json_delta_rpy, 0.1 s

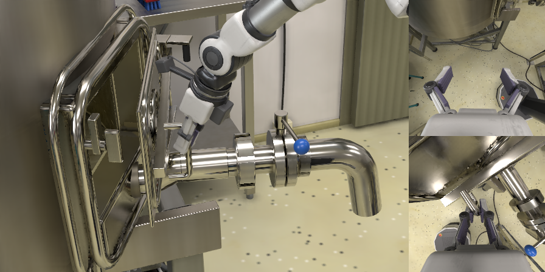R 710 -436 1066, 43 -3 -90, -4 -100 2, 12. L 544 270 1192, 54 -55 -64, -74 -67 -5, 96. Camera 161 429 1687, 44 -74 -51, -88 -48 -5

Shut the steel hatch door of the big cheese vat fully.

{"right": {"position": {"x": 11.3, "y": 6.4, "z": -0.1}, "rotation": {"roll": 0.0, "pitch": 0.2, "yaw": -2.3}, "grip": 0.00}, "left": {"position": {"x": 0.5, "y": 0.2, "z": -0.3}}}
